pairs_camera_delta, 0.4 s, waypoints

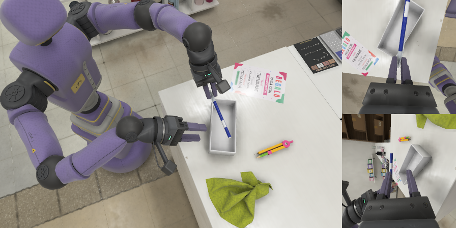R 71 49 595, 93 8 35, -30 68 67, 32. L 113 -58 643, 30 65 70, -93 35 7, 8. Camera 693, -5 -40 -92

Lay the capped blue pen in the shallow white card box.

R: position x=+0 y=+1 z=+0 | L: position x=+41 y=+11 z=+11 rotation rx=+9.0 ry=+21.9 rz=+8.5 grip=-8
